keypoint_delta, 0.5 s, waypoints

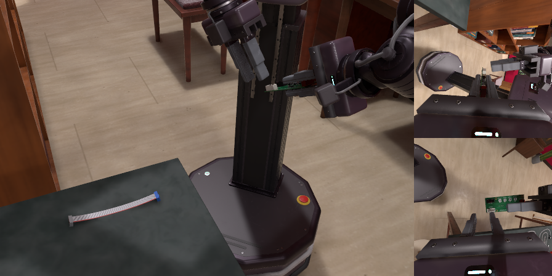R 88 394 674, 44 85 -28, 54 -50 -68, 30. L 148 385 620, -53 54 65, -28 -84 47, 11. Camera 584, 0 63 78, 100 -1 0

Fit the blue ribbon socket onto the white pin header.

R419580391409514549399552529 L500500499503510495497491506
